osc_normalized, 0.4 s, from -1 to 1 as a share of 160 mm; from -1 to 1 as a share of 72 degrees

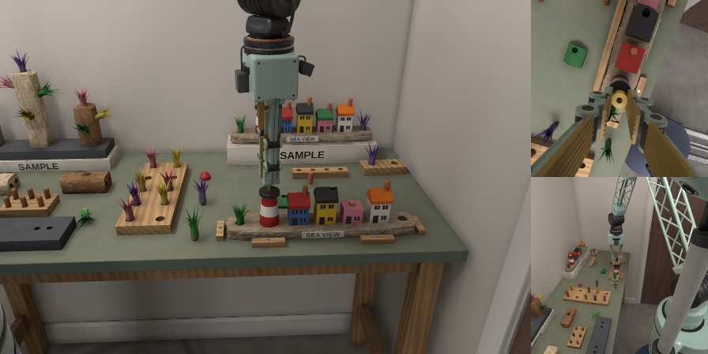R 648 -60 152, 0 0 -100, -60 -80 0, 22. Base. Camera 55 -567 544, 67 58 -46, 66 -76 -1

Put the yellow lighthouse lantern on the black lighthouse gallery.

[0.001, 0.001, -0.017, 0.000, 0.000, 0.000, 1.00, 0.000, 0.000, 0.000]
